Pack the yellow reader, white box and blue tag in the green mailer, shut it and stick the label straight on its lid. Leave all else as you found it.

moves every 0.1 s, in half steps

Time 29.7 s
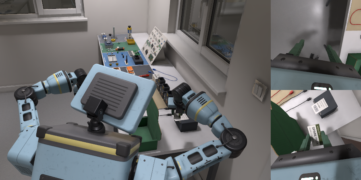C530 R562682505507591541599498488035e596651419 L426700559500598518600501496077e363656507

B504531463
B504533462
B504534461
B505534460
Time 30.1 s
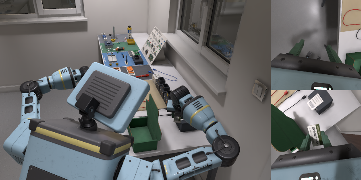C530 R561682498512591540597498477035e585651408 L432701567502598518599501485077e364656522

B505535459
B505536458
B504537457
B504537457
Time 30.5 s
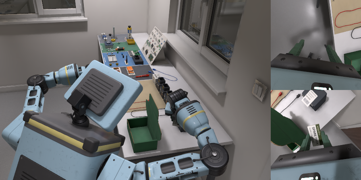C530 R559682490517591538593498464035e572651398 L440701575504598517596501472077e367656539

B505537457
B506538455
B505539454
B505539455
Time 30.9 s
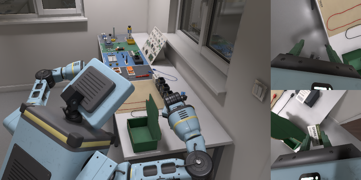C530 R557682483521591536588498453035e556651389 L449701582506598517592501461077e372656557

B505539454
B505540453
B506541452
B506540453
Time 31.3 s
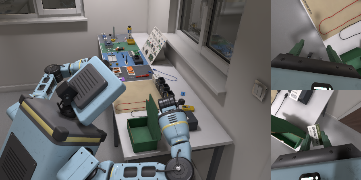C530 R552682474527591532580498440035e539651382 L461700589509598516585501447077e380656574

B505541453
B505541453
B506541452
L501500502 B506541452
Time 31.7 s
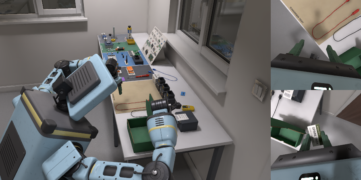C530 R547682468531591529572498430035e520651378 L471700593511598515577501436077e391656591

B505541452
B505541452
B506540452
B506540453
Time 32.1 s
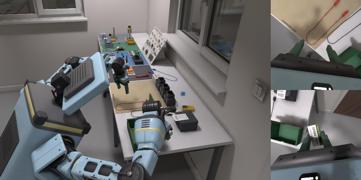C530 R540682461534591524561498421035e501651376 L484700596513598513567501426077e404656606

B506541452
B505541453
B505541453
B505540453
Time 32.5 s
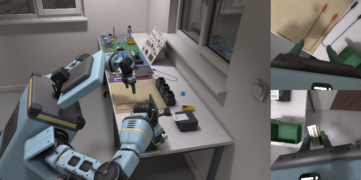C530 R532682455538591518547498412035e482651377 L498700597514598511554501416077e419656618

B505539453
B505539454
B505539455
B505539455
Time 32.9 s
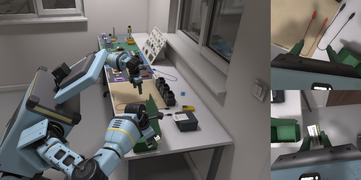C530 R524682451540591512534498406035e463651381 L511700596516598508542501409077e436656628

B505538456
B505537457
B505536458
B505535458
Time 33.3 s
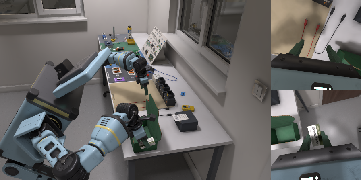C530 R517682448541591507522498402035e447651386 L523700594517598506530501404077e452656636

B505535459
B504534460
B504533462
B504532462
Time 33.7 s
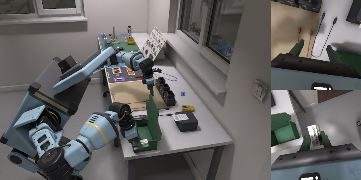C530 R509682446542591502510498400035e432651394 L533700591517598504518501402077e468656640

B504532463
B504531464
B504530465
B503529467
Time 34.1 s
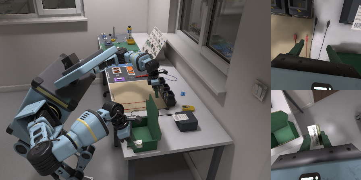C530 R503682446542591498500498400035e420651402 L541700587518598502508501400077e483656643

B503528468
B503526469
B503525470
B503524472
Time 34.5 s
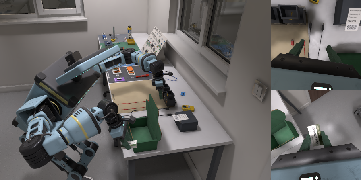C530 R496682445541591493489498401035e410651410 L549700582518598501497501400077e495656644

B503523473
B502522474
B502521476
B502520478
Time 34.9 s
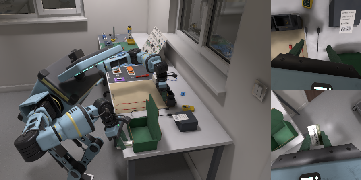C530 R491682446541591490481498402035e403651417 L554700578518598499489501401077e506656644

B502518479
B502517480
B502516482
B502514483
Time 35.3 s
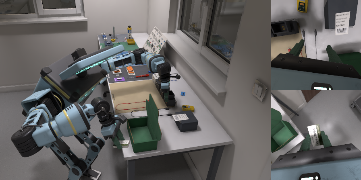C530 R488682446540591488475498403035e398651423 L559700574518598498483501401077e514656643

B501513485
B501511487
B501510488
B501509489
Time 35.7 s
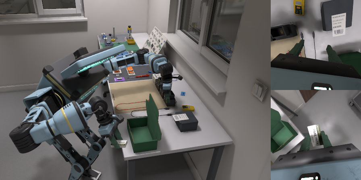C530 R485682447539591486471498404035e394651427 L561700572518598497479501402077e520656642

B501508491
B501506493
B500504495
B500503497
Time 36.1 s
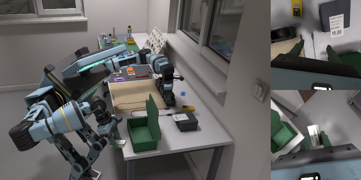C530 R484682447539591485469498405035e392651429 L563701570518598497477501403077e523656642

B500502498
hold
hold
hold
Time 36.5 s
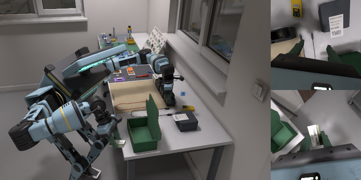C530 R483682447539591485469498405035e392651430 L563700570518598497477501403077e523656642

R500496500e504508499 L500496500e504508501
R500482500e513522494 L500482500e505524496
R498466501e519522494 L500466500e506526492
R498454501e522514497 L500452500499500498500e504518486
